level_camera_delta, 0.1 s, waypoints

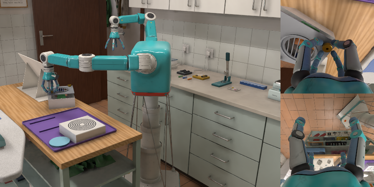R -199 422 2394, 0 100 0, -9 0 -100, 126, tips 0 -73 123, 72 0 123, 0 72 123, -72 0 123. L -555 594 1785, 1 100 -1, 4 -1 -100, 32, tips 0 23 123, 23 0 123, 0 -23 123, -23 0 123. Base. Camera 710, 0 32 95, 100 -1 0

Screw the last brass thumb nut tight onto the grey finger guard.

R501499500500500500500i500500500r500500500 L500500500500426501493t500496500i495500500m500504500r504500500 B500500500
